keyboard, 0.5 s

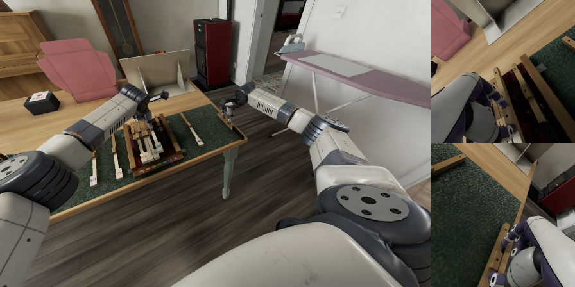R 61 502 676, -1 100 1, -50 -1 87, 28, tips 15 17 125, 15 77 126, 6 44 75, -9 40 66, -21 39 59. L -308 448 551, -1 100 1, 51 1 -86, 16, tips 14 -24 125, 16 -66 126, 6 -45 63, -10 -43 56, -21 -41 54. Base. Camera 1300, 0 72 69, 100 0 0

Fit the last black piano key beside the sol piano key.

R> f7 L> d1 f17 x15
